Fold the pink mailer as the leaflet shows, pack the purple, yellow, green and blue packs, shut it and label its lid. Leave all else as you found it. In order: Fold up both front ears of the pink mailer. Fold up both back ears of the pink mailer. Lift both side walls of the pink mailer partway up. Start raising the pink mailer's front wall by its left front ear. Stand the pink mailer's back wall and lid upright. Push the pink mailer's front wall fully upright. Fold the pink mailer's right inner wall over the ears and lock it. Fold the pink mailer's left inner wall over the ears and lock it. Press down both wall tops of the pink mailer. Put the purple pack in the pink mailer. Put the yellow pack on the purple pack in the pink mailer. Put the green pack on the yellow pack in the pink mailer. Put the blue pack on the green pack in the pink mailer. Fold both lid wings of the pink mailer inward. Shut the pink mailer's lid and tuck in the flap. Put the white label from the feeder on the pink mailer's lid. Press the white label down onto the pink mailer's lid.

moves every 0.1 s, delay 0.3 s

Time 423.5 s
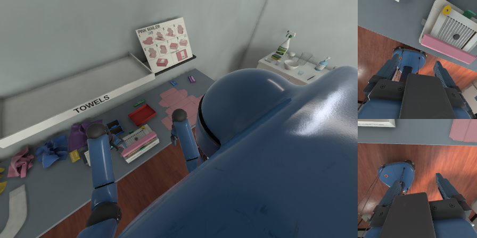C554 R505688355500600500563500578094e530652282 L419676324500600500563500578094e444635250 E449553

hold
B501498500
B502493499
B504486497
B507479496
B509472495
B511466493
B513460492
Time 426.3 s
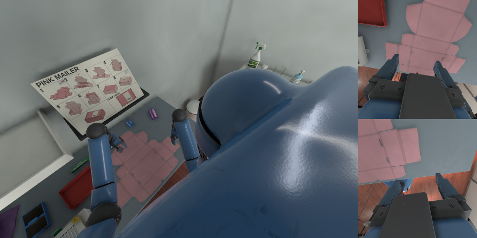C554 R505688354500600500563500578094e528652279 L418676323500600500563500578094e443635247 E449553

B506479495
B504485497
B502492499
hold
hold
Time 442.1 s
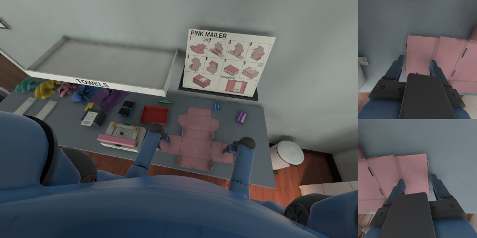C561 R591724315494600507599506489070e561651240 L477724334508600504597493479069e454651256 E510560

hold
R500502501499500500500 L500502500499500500500
R499505501497500500500 L500505500498501500500
R499506501496500501500 L500506500497500501500
R498506500497499501500 L500506500497500501500
R497504500498499500500 L501504500
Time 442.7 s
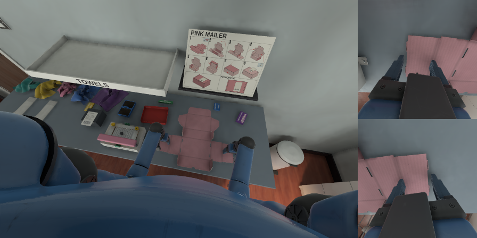C561 R591724316495600506599506489070e562651241 L477725335507600503598494479069e454651256 E510560

R496501501 L503502500499500500500
R494501501 L506502499
R494501502501500501500 L507502499
R496500501504501500500 L505501499504500498500
R497499501509501500500 L504500499509500496500
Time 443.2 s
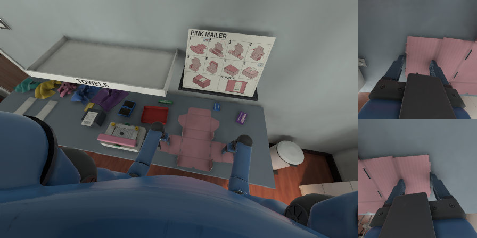C560 R590727316495600501599505489071e563650244 L478727335506600499598494479070e455651260 E510560

R497498501516500500500 L505499500514500494500
R497496501520501501500 L505497500518499492500
R496495500521503503500 L505495500519497489500
R496493502519504506500 L505493501516495487500
R495490503513506510500 L505489502509493485500
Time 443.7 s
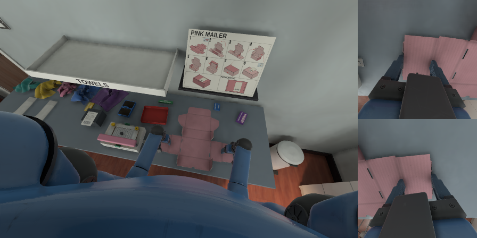C561 R589726317496599514599505489072e560651237 L479726334508599512598495479071e453650252 E510560

R494485504506508513500 L507484502502493485500
R491475503500504513500 L511474501496496488500
R485466503496499511500 L515465499492500491500
R480462504494497510500 L520462497491503493500
R476462504494496508489 L524462496492505494490
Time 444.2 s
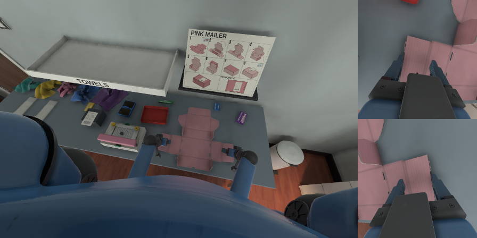C560 R589721318489590541596520481072e554650228 L480721336524590535597479487071e451649239 E510560

R472465504495495507500 L528464494493505495500
R468469504496496506479 L531468493495504496480
R464475505498497505500 L536475493496503497500
R461482507499498504466 L540482493498502497467
R458495507500499503500 L542494493499501497500
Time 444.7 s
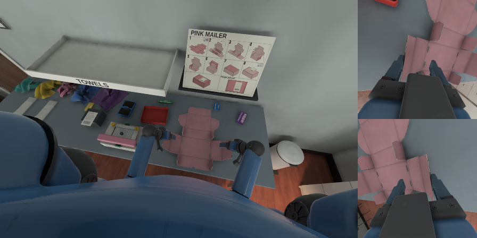C561 R578701319473591531593533483071e556650230 L491701334536591521593466487070e451650243 E510560

R458507508501499503500 L542507493499501497500
R461516507501500506500 L540516494499500494500
R466520506501500509508 L534520494499500491508
R479515503501500507500 L521514496499500493500
R495506500501500502511 L504506499499500498511
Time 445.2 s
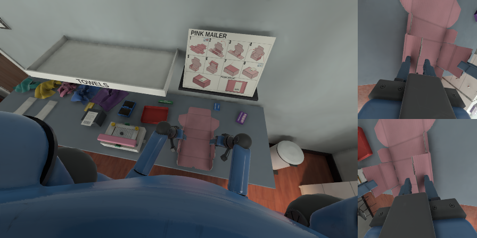C561 R556695323467590528591538485036e558650229 L513695330541590516591462485036e451650251 E510560

R512493498500500497500 L486494502500500504500
R526481497499500493500 L473483505501500507508
R535479495499500494500 L464479507501500506500
R541481493499500496506 L459481507501500504504
R543483492 L457484507
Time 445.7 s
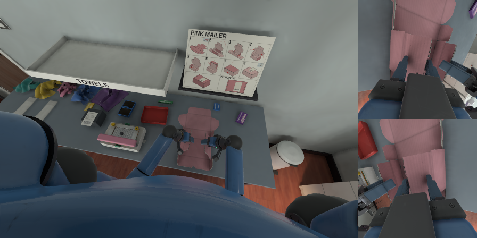C561 R548699324461588529589544486048e559650228 L520699328546588515589456486048e451650251 E510560

R540484493500500499504 L459485507500500501504
R526482496 L474482505
R508480499500500499530 L491479501501501501534
R486483505499500497500 L509483494502505502500
R468491510499500495500 L520491486503512505500
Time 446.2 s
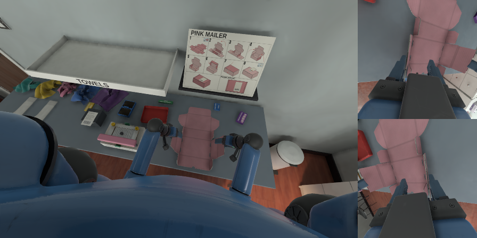C560 R569689321467590528591538485058e558650232 L499689332540590516591462485058e452650248 E510560

R461505514499500490500 L514505476505525509500
R461516518499501487500 L503516469508536513500
R465522518499501487500 L499522467510541515500
R470525516499500488500 L499523469510542515500
R477534512498500490500 L500524474509542515500
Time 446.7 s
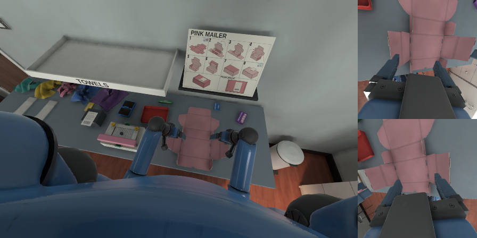C561 R560684324476593527594529485088e559650233 L502684326536593513589471464092e450650248 E510560

R482542510498500493500 L502523478509542515500
R483547509498500494500 L503523480510542515500
R483548509498500494500 L503525482509540515500
R484546508498499495500 L502532488507532512500
R486542506498499496500 L501537494505522507500
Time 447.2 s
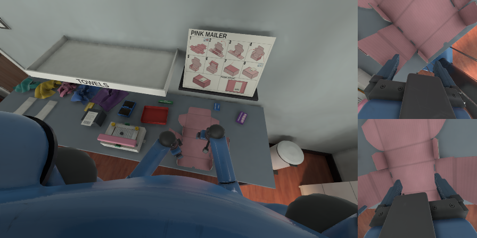C561 R545701332496597524598508483088e561651239 L503696311515598510537503407092e444649243 E510560

R492532504499500497500 L500534498502511503500
R497522502 L500527500501503501500
R500515500 L501514500
R501513499 L501504500500500500500
R502513498499500499500 L500500501
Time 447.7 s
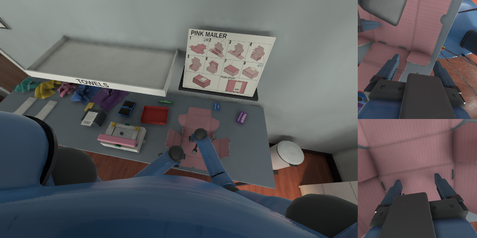C561 R537724336505598520599498484088e558650249 L504714305503599517484517403092e440649245 E510560

hold
R502513498
hold
hold
hold
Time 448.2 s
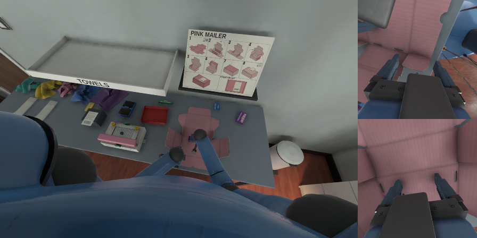C560 R536726338504598521599500484087e557650251 L504718306503598518484518403092e440649247 E510560

hold
L500500503
hold
hold
hold
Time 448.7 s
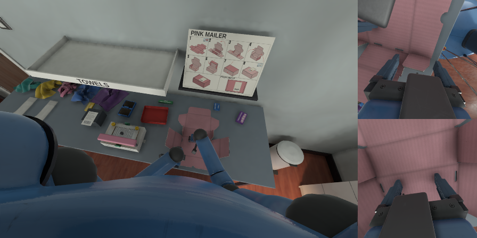C560 R536726337504598521599500484087e557650251 L504718306503598518484518403092e440649246 E510560

L501500506
L502498512
L503490517501500500500
L503482521503500499500
L505479526505500499500
L507480531507500499500
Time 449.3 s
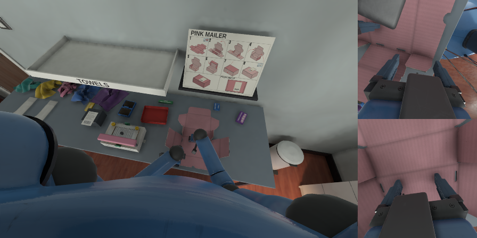C560 R537726337504598521599500484087e557650251 L504717308503598517484518403092e442649247 E510560

R500502503500500500500 L500502502499500500500
hold
hold
hold
hold
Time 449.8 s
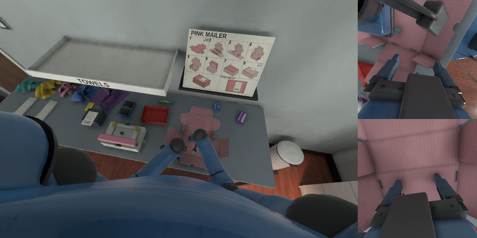C560 R536726337503598521599500483088e557650251 L505710315504598520484521403092e445650248 E510560

R501501500
R501502500 L500502498500501500500
L498504493499502500500
R501505500 L496508491499503501500
R501508499 L496512495499504501500
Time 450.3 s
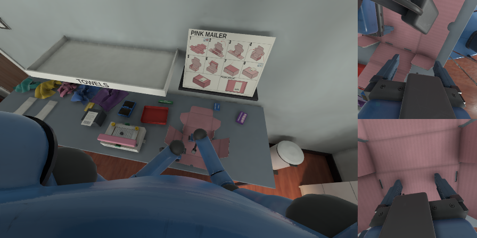C560 R536726337504598521599500483088e557650251 L505711313504598520484520403092e444650247 E510560

R501510499 L496513501499504500500
R501511499 L499508506499502500500
L501501509
L502495511501500500500
L502491511502500500500
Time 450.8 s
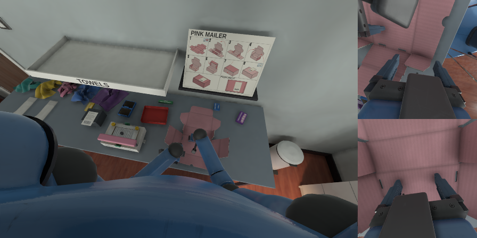C560 R536726338504597522599500483088e557650252 L503716311504598518478519404092e443649247 E510560

L503489511502500499500
L504490512503500499500
L504492512503500499500
R501511499 L503495511
L502498508
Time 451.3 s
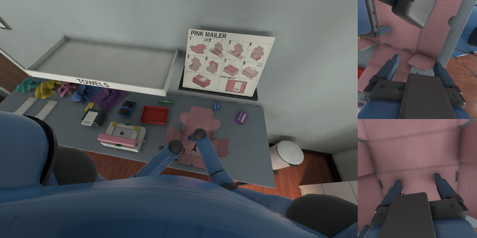C560 R536726338504597522599500483088e557650252 L504713315504598519478520405093e445650248 E510560

L502500505502500500500
hold
hold
L502500509501501499500
L503499514501502499500
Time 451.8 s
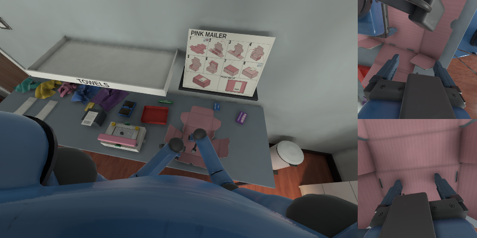C560 R536726338504597522599500483088e557650252 L505710317505598521478522405093e446650249 E510560

L505496519503502499500
L506494524505501499500
L508494529506500498500
L509496533507499498500
L509502533506500498500
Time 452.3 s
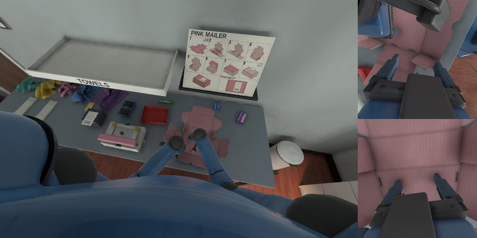C560 R536726339504597522599500483087e557650252 L505709321505598522476522405093e448650250 E510560

L507507528505500498500
L502508510
R502510498498499500460 L497506490503500499496
R504508499498500500460 L496503477501500498500
R507504503499501500460 L498499473499500497500
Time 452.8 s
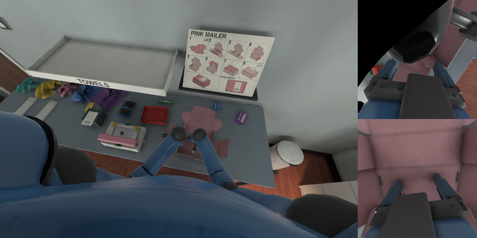C560 R536726339504597523599500483088e557650253 L509704334506596527477528407092e454651258 E510560

R516494512499504500460 L503494475496500496500
R524484524500506500460 L510495481494500495500
R527484539500504500460 L523503495491501495500
R528492547500501500460 L534511508488502494500
R531499546499500500460 L540517515487502494500
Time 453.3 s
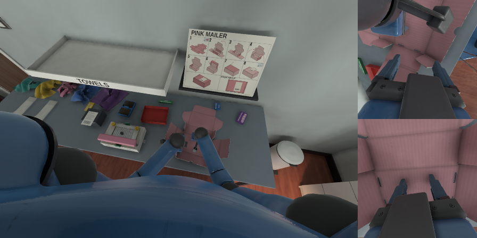C560 R540725340504598520598500480054e557649253 L508703322509597524478526406088e448650250 E510560

R535503538498500500500 L542521516487501494500
R538505521498500500500 L540527512489501495500
R537506505498500500500 L534532507492501497500
R530505495 L521533502496501498500
R521502493 L509530500
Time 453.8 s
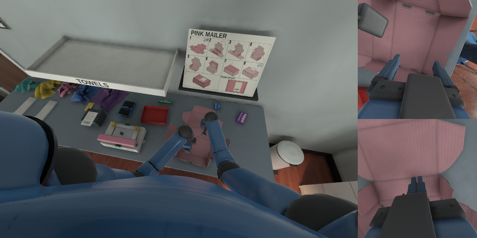C561 R556721362505598518597500477000e558643274 L526709324520598503478507403088e461650263 E510560

R511501494 L502525499
L500518500
L499511500
L499511500500500500500
hold
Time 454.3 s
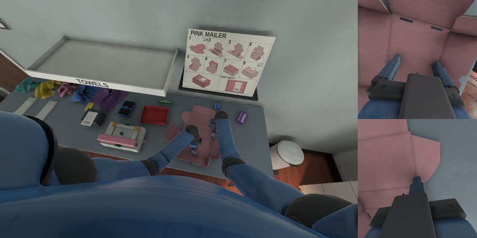C560 R570723362504599517597500477000e563643276 L536726327523597495476501403088e470648274 E510560

hold
hold
hold
hold
R501502502
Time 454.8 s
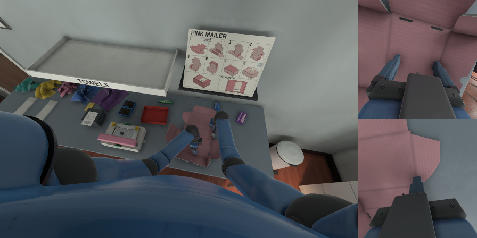C560 R570723363505598517597499477000e563643277 L537726328523597495476500403088e471647275 E510560

hold
hold
hold
R504501501500502501500
R507501500500503501500
R506501498500503500500
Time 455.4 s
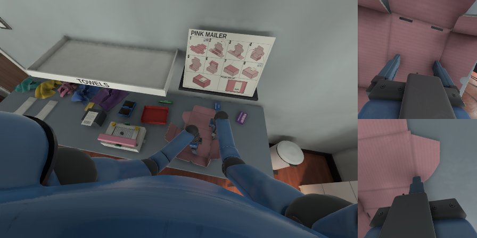C560 R570723363505598517597499477000e563643277 L537726328523597495476500403088e471647275 E510560

R503500496
R500494493500501500500
R498486491502501499500
R497482488504500498500
R496481485507500498500
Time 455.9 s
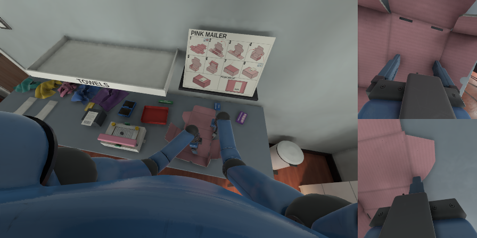C560 R572723361505598517596500473000e564644275 L537726328523597495476500403088e471647275 E510560

R494483480509500498500
R493487476509500497500
R492492473508500497500
R490496472507500498500
R490501471504500499500
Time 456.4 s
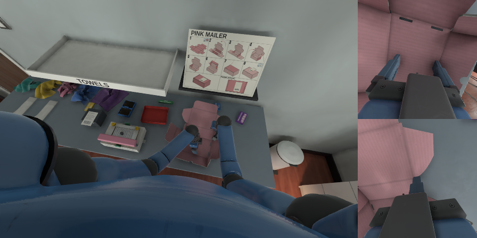C560 R570712355508595530596500472000e562649258 L537726327523597494476500403088e471647275 E510560

R490506472501500499500
R492510477
R494512484
R497510492
R500508499
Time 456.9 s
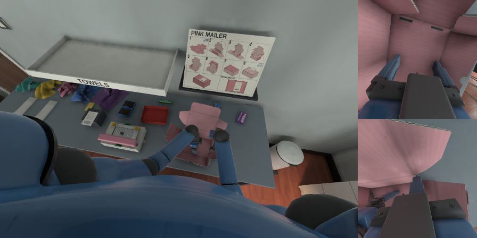C560 R565707341513589543596500472000e561651236 L537726328523597495476500403088e471647276 E510560

hold
hold
L494499501503501501476
L487487501506502503500
L480475497509502504500
